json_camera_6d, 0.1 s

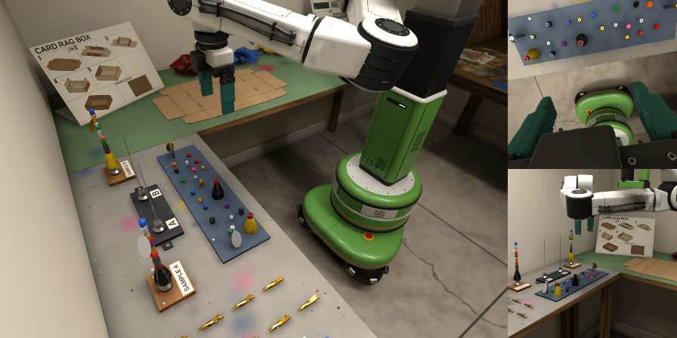R -86 -165 701, 0 76 65, -55 -55 63, 94. Base. Camera 1447, 0 -76 -65
{"arm": {"position": [-0.086, -0.165, 0.701], "rotation": [-0.838, 0.353, -0.416, -0.546, -0.548, 0.634], "gripper": 0.094}, "base": [0.000, 0.000, 0.000]}

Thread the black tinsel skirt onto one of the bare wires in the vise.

{"arm": {"position": [-0.087, -0.159, 0.703], "rotation": [-0.838, 0.352, -0.416, -0.545, -0.549, 0.634], "gripper": 0.054}, "base": [0.000, 0.000, 0.000]}
